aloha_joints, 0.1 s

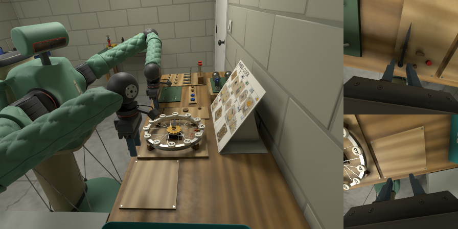R joints 111 76 -92 125 -76 101 -131, 572 -411 143, 0 0 -100, 1 -100 0, 45. L joints 113 45 -109 133 100 -77 85, 543 120 22, 0 0 -100, 1 -100 0, 30. Torso joints 509. Base. Camera 780 -947 559, -13 87 -48, 99 10 -8
[1.973, 0.794, -1.911, 2.327, 1.738, -1.350, 1.482, 0.28, 1.931, 1.335, -1.609, 2.184, -1.323, 1.770, -2.282, 0.41, 0.509, 0.000, 0.000, 0.000]

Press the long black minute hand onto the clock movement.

[1.973, 0.794, -1.911, 2.326, 1.738, -1.350, 1.481, 0.00, 1.931, 1.335, -1.609, 2.184, -1.323, 1.770, -2.282, 0.41, 0.509, 0.000, 0.000, 0.000]
